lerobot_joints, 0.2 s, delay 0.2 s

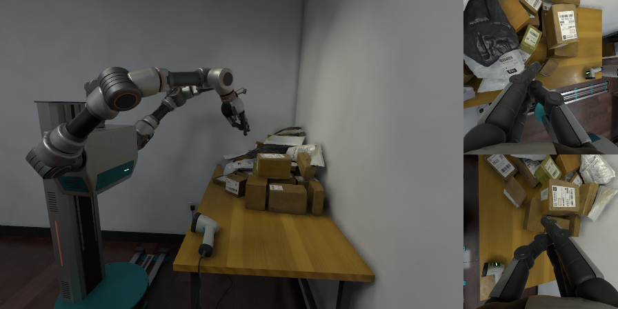R joints 132 5 -111 62 139 -63 33, 691 51 372, 28 49 -83, 89 20 41, 0, tips 0 17 140, 23 9 155, 0 29 158, -23 9 155. L joints -27 138 28 62 -33 79 -92, 629 398 416, 39 -28 -88, -9 -96 27, 0, tips 0 -24 138, 23 -9 155, 0 -33 156, -23 -9 155. Torso joints 501. Base. Camera 807 -928 474, -15 97 -21, 99 16 2
{"right_j1.pos": 131.8, "right_j2.pos": 5.2, "right_j3.pos": -111.1, "right_j4.pos": 62.3, "right_j5.pos": 139.2, "right_j6.pos": -63.1, "right_j7.pos": 33.0, "right_grip.pos": 0, "right_thumb_x.pos": 0.0, "right_thumb_y.pos": 17.3, "right_thumb_z.pos": 139.7, "right_index_x.pos": 23.0, "right_index_y.pos": 9.0, "right_index_z.pos": 155.5, "right_middle_x.pos": 0.0, "right_middle_y.pos": 28.5, "right_middle_z.pos": 157.9, "right_ring_x.pos": -23.0, "right_ring_y.pos": 9.1, "right_ring_z.pos": 155.5, "left_j1.pos": -26.7, "left_j2.pos": 137.9, "left_j3.pos": 28.4, "left_j4.pos": 62.0, "left_j5.pos": -32.7, "left_j6.pos": 78.9, "left_j7.pos": -91.8, "left_grip.pos": 0, "left_thumb_x.pos": 0.0, "left_thumb_y.pos": -23.7, "left_thumb_z.pos": 137.6, "left_index_x.pos": 23.0, "left_index_y.pos": -9.5, "left_index_z.pos": 155.5, "left_middle_x.pos": 0.0, "left_middle_y.pos": -32.6, "left_middle_z.pos": 156.3, "left_ring_x.pos": -23.0, "left_ring_y.pos": -9.5, "left_ring_z.pos": 155.5, "t1.pos": 500.9, "forward.pos": 0.0, "left.pos": 0.0, "turn_left.pos": 0.0}

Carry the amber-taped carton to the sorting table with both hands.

{"right_j1.pos": 127.1, "right_j2.pos": 5.8, "right_j3.pos": -113.7, "right_j4.pos": 64.6, "right_j5.pos": 136.5, "right_j6.pos": -44.4, "right_j7.pos": 58.4, "right_grip.pos": 0, "right_thumb_x.pos": 0.0, "right_thumb_y.pos": 32.3, "right_thumb_z.pos": 125.9, "right_index_x.pos": 23.0, "right_index_y.pos": 9.2, "right_index_z.pos": 155.1, "right_middle_x.pos": 0.0, "right_middle_y.pos": 17.2, "right_middle_z.pos": 157.0, "right_ring_x.pos": -23.0, "right_ring_y.pos": 9.2, "right_ring_z.pos": 155.1, "left_j1.pos": -36.3, "left_j2.pos": 137.2, "left_j3.pos": 33.1, "left_j4.pos": 63.7, "left_j5.pos": -29.6, "left_j6.pos": 62.6, "left_j7.pos": -93.6, "left_grip.pos": 0, "left_thumb_x.pos": 0.0, "left_thumb_y.pos": -30.8, "left_thumb_z.pos": 130.3, "left_index_x.pos": 23.0, "left_index_y.pos": -9.1, "left_index_z.pos": 155.4, "left_middle_x.pos": 0.0, "left_middle_y.pos": -22.3, "left_middle_z.pos": 156.2, "left_ring_x.pos": -23.0, "left_ring_y.pos": -9.1, "left_ring_z.pos": 155.4, "t1.pos": 500.7, "forward.pos": 0.0, "left.pos": -0.1, "turn_left.pos": 0.0}
